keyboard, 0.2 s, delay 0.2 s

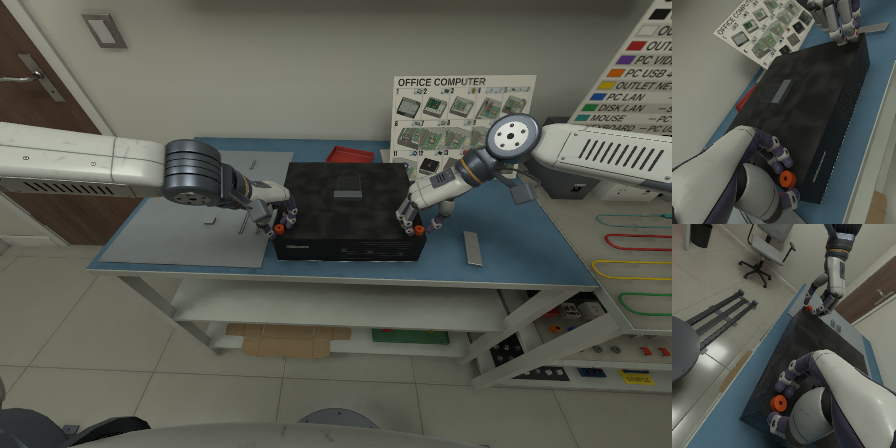R 181 398 349, 1 100 -1, -100 1 2, 25, tips 15 26 124, 23 67 125, 6 67 125, -10 41 65, -21 39 59. L -122 400 350, -1 100 0, -59 -1 -81, 25, tips 15 -27 124, 23 -67 125, 6 -67 125, -10 -40 63, -21 -39 59. Base. Head 4 48. Camera 510, 0 74 67, 100 0 0

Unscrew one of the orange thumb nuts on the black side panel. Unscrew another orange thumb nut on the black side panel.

R> e14 x1 ring 0 -2 1 L> r1 e14 x1 ring 0 0 2
